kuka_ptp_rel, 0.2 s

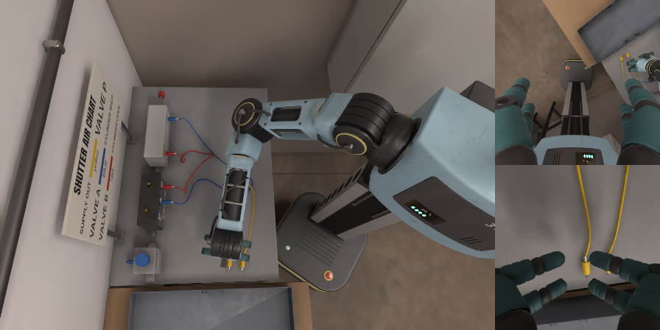R joints -1 52 -19 108 48 -88 -89, 371 -342 915, -3 -2 -100, -42 91 -1, 24, tips 19 -20 109, 19 20 109, -19 20 109, -19 -20 109. L joints 131 11 -98 79 -50 98 -21, 412 -12 1366, 0 0 -100, 0 -100 0, 112, tips 19 66 131, 19 -66 131, -19 -66 131, -19 66 131. Torso joints 861. Base. Camera 444 -291 1847, -33 -15 -93, -56 83 6

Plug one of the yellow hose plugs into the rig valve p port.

R: PTP_REL {A1 0.63, A2 -1.35, A3 -2.44, A4 -2.59, A5 -1.84, A6 2.42, A7 -2.34}
R: GRIP(23.9)
L: PTP_REL {A1 0.02, A2 -0.06, A3 0.01, A4 -0.01, A5 0.01, A6 0.00, A7 0.05}
